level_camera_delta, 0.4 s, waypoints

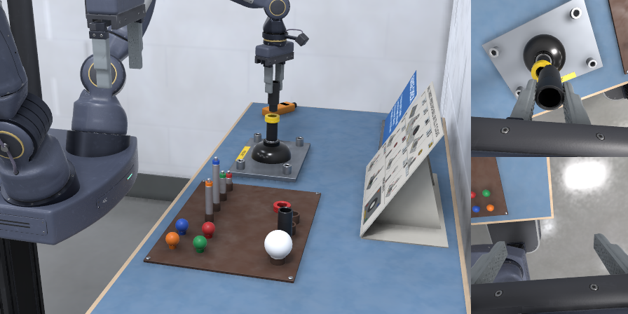R -175 253 988, 0 100 0, -24 0 -97, 110. L 109 495 1752, 0 100 0, -68 0 -73, 31. Base. Camera 1482, 0 37 93, 100 -1 0

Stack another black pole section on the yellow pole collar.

R500500500500500500500 L500509518500500500489 B500500500
